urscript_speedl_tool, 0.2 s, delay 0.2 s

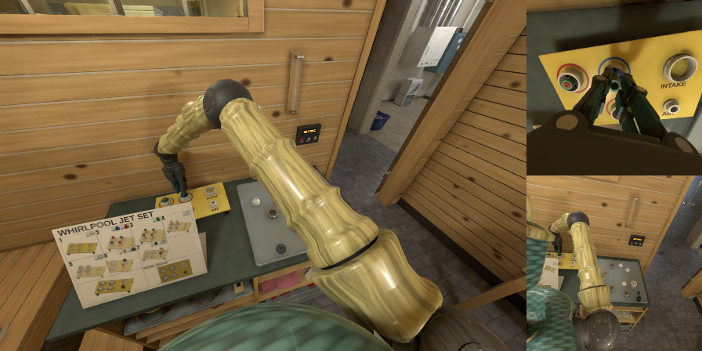R -419 629 649, 0 100 0, 100 0 -7, 17. Base. Head -22 40. Camera 754, 0 64 77, 100 0 0

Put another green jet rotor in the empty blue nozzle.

speedl(in_tool([-0.001, 0.001, 0.052, 0.00, 0.00, 0.00]), a=5)
rq_move(254)
set_base([0.000, 0.000, 0.00])
set_head([0.00, 0.00])
